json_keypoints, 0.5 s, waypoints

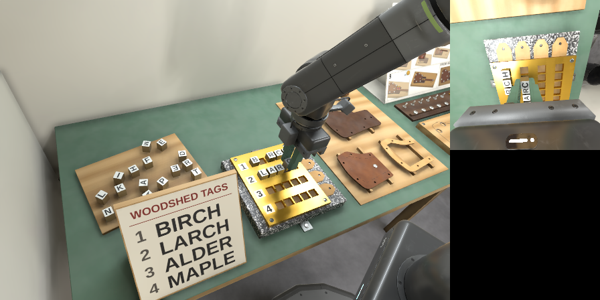R 422 -76 64, -1 0 -100, -90 43 1, 17. Base. Camera 300 381 554, 37 -57 -74, -76 -64 10
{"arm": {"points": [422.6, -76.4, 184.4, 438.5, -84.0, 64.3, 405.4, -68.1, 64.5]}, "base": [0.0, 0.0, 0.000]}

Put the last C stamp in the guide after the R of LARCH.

{"arm": {"points": [422.6, -76.4, 172.4, 431.0, -80.4, 52.4, 412.9, -71.7, 52.5]}, "base": [-0.1, 0.1, 0.000]}
